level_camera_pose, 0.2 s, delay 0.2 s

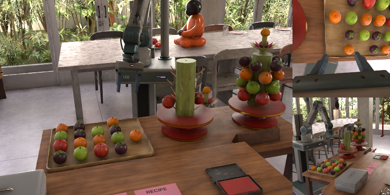R -91 404 1126, -14 98 -16, -91 -19 -36, 69. Base. Camera 590, -1 37 93, 100 2 0
R477601532486598484409481464069 B500500500

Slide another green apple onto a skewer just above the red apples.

R457611518493599491420489441069
